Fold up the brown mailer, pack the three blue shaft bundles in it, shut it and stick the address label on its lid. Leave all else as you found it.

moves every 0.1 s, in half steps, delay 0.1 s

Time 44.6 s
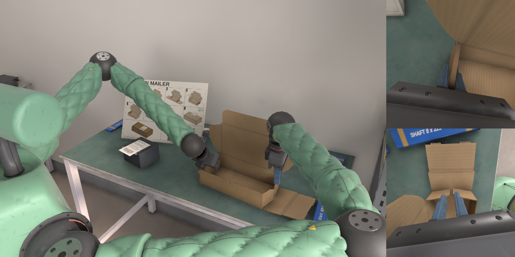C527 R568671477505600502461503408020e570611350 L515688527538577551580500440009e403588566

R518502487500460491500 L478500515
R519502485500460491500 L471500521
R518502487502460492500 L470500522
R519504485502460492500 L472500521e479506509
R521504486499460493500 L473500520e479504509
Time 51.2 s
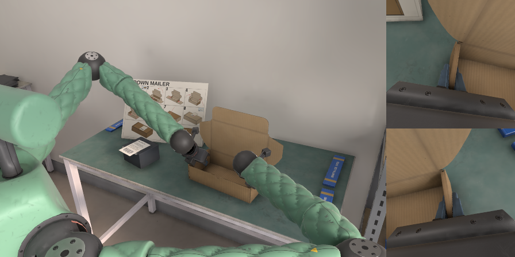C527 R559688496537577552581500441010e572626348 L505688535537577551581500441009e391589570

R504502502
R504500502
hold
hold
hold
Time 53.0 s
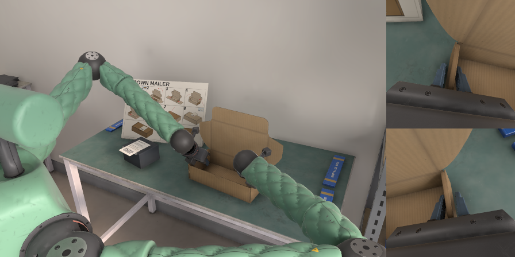C527 R559688496537577552581501441035e572626347 L505688535537577551581500441034e391588570

R498494499 L498494499
R500468500502502496500 L498468499503502499500
R503436499502502496520 L497436501503502499520e485474494
R501414498502506501500 L487410507498500499500e463460493
R498410495503514506500 L476402514495500502500e446462496
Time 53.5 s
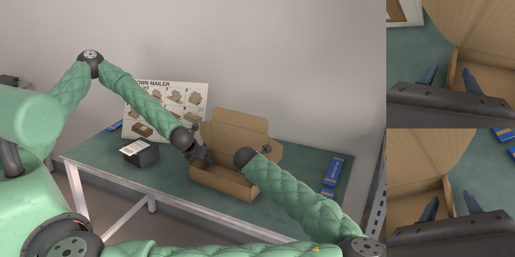C527 R560682496538576552580500441070e571624347 L505682535538577552580501440069e388585569

R499424488507524508500 L452420531491500504500e419480506
R504442480509530512500 L428444550489498508500e398498516
R507456474510534515500 L413464560487498507500e385514520
R512460470510536515500 L408472564486498509500e380520517
R515462467509536514500 L405478562486498509500e381530513
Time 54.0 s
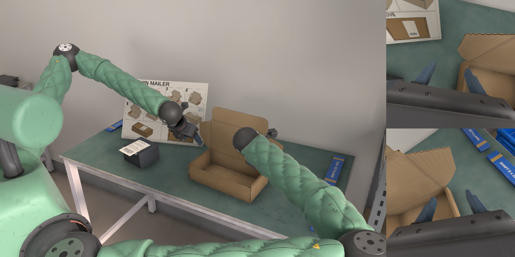C527 R561665492542577548566511426070e570617344 L492665544534582546581499441069e364580571

R518460467509536514500 L406480561486498509500e383536510
R523462467510536515500 L404482560486498509500e388540505
R527464467510536515500 L403484561486498509500e391542500
R530468471510534515500 L407486559486498509500e397558501
R535468473510536515500 L403486561486498509500e400576500
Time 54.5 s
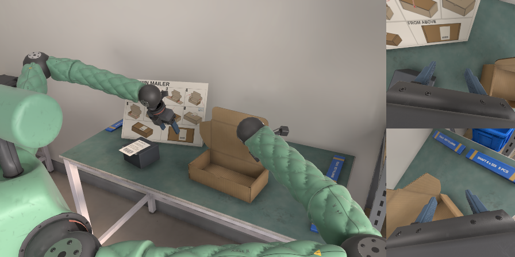C527 R566656484546579541537525410070e570615338 L467660560528589535581498442069e332588572

R536472479510536515500 L404490560486498509500
R544472483510536515500 L403490561486498509500
R545476488510534515500 L406488561486498509500
R549482494509534514500 L409490560488498509500e433544482
R549486502509536514500 L409492560488498509500e438540480
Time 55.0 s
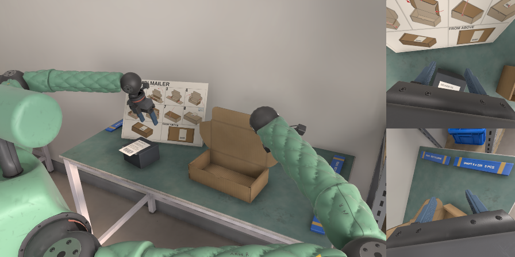C527 R576649479547582533503536407070e569615336 L442658576521595524582496443069e304607569

R549490506510536515500 L410492561488498509500e444540481
R549492511511536513500 L409494562486498509500e453538482
R550498513511534513500 L410496565486498509500
R549500515510534515500 L411496568486498509500
R547502518510536515500e504500543 L413498569488498509500
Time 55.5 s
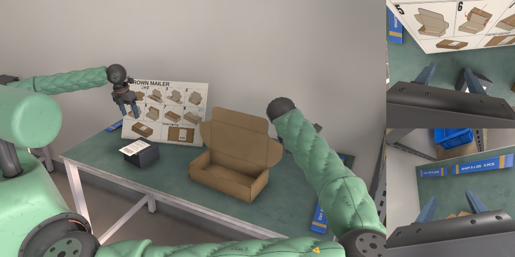C527 R589647482546585526470542415070e570615342 L419657592514598512583495445069e288619562

R545504522510536515500e504502548 L416500571488498509500
R545506522511536513500 L419502574488498509500
R544508524511534513500 L428506579489498508500
R544508524511534513500 L435508583490500506500
R540512526510536515500 L443514592493500505500
